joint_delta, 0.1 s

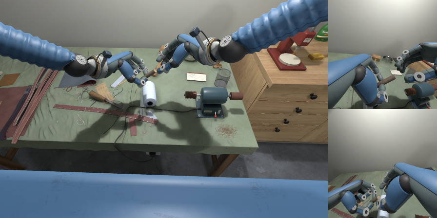R joints 120 24 36 114 -6 24 8, 686 31 300, 2 72 -69, 100 -1 2, 41, tips 27 41 198, 37 108 200, 7 108 199, -22 109 194. L joints 112 40 35 110 -24 16 7, 691 107 215, 0 -70 -71, -100 0 0, 3, tips 30 -54 175, 33 -93 178, 11 -72 101, -18 -68 90. Torso joints 323. Camera 97 4 740, 61 2 -79, 3 -100 0

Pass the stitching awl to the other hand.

R454487519493487542504494t500503500i500497500m500497500r500496500 L500500500500500499500497t501494498i501507497m500500500r500500500
